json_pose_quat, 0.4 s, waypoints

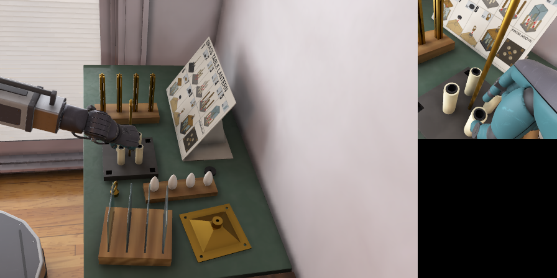R 622 -101 897, -5 32 -94, 99 12 -1, 14, tips 16 22 122, 16 69 123, 7 32 72, -8 28 67, -17 31 58. Base. Camera 348 -1104 1906, 38 63 -67, 91 -39 15
{"arm": {"position": [0.622, -0.101, 0.897], "rotation": [0.129, -0.653, -0.739, -0.106], "gripper": 0.014, "thumb": [0.016, 0.022, 0.122], "index": [0.016, 0.069, 0.123], "middle": [0.007, 0.032, 0.072], "ring": [-0.008, 0.028, 0.067], "little": [-0.017, 0.031, 0.058]}, "base": [0.000, 0.000, 0.000]}

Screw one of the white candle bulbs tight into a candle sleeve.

{"arm": {"position": [0.670, -0.135, 0.931], "rotation": [0.025, -0.643, -0.763, -0.061], "gripper": 0.023, "thumb": [0.015, 0.018, 0.122], "index": [0.016, 0.076, 0.123], "middle": [0.006, 0.035, 0.083], "ring": [-0.009, 0.030, 0.075], "little": [-0.018, 0.031, 0.067]}}
